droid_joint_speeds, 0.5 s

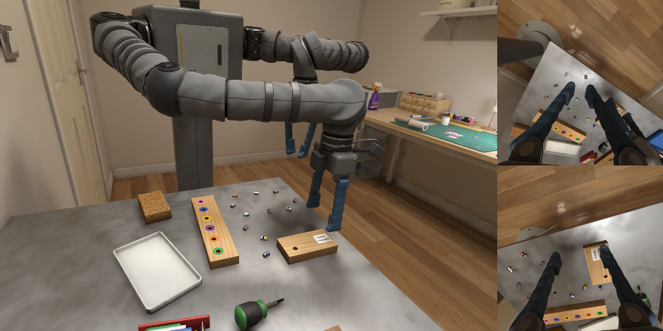R joints 75 4 -81 61 -142 109 -47, 611 16 63, 0 0 -100, 92 -39 0, 80. L joints 84 32 -86 113 -131 113 -38, 448 88 149, 0 0 -100, 99 15 0, 22. Camera 913 -455 413, -71 57 -41, 61 79 4

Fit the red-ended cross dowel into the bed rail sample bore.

[0.04, 0.03, -0.02, -0.15, 0.08, -0.06, -0.27, 0.36, -0.35, -0.03, -0.04, -0.19, -0.26, -0.21, 0.55, 0.82]
